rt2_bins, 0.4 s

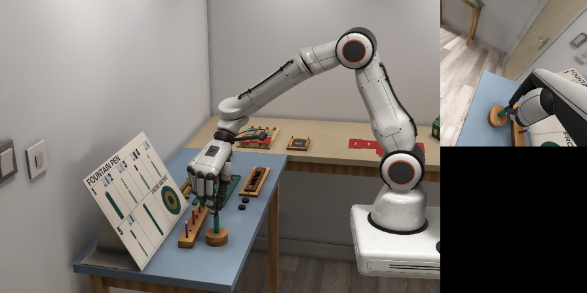R 594 37 119, 1 7 -100, 46 89 6, 1, tips 22 49 177, 23 80 179, 9 63 99, -14 59 88, -31 58 80. Base. Camera 358 1523 863, 13 -93 -35, -99 -13 -3

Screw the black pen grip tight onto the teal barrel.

0 128 128 128 128 128 128 255 118 131 128 138 125 127 128 128 128 128 128 128 128 128 128 128 128 128
